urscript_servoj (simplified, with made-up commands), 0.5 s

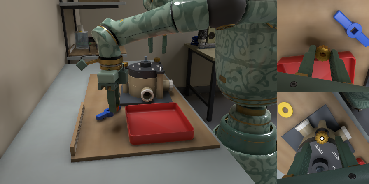R joints 103 23 -83 110 -127 120 164, 432 -53 187, -1 -1 -100, -89 45 0, 45. L joints 106 29 -111 65 129 -89 40, 623 236 81, -2 -1 -100, -33 -95 2, 27. Torso joints 251. Base. Camera 621 858 372, -11 -92 -37, -99 12 -2
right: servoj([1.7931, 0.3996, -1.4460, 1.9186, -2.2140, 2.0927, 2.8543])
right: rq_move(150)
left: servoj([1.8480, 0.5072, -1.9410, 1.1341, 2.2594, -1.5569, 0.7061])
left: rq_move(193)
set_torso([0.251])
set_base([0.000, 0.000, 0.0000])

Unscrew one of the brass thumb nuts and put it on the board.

right: servoj([1.7903, 0.4032, -1.4424, 1.9199, -2.2136, 2.0890, 2.8546])
left: servoj([1.7281, 0.4591, -1.9391, 0.9901, 2.1905, -1.4568, 0.7141])
left: rq_move(255)
